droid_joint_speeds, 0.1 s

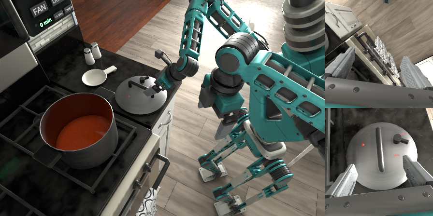R joints 135 38 -131 119 -100 84 116, 467 -264 1027, 44 -47 -77, -70 -72 4, 94. L joints 144 17 -112 79 -40 98 -125, 405 67 1212, 0 0 -100, 0 100 0, 94. Torso joints 160. Camera 640 326 1664, -21 -57 -79, -95 30 4

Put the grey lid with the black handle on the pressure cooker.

[0.10, -0.08, -0.14, 0.04, -0.11, 0.00, 0.24, 0.00, -0.01, 0.00, 0.00, 0.01, 0.00, -0.01, 0.00, 0.00, 0.005]
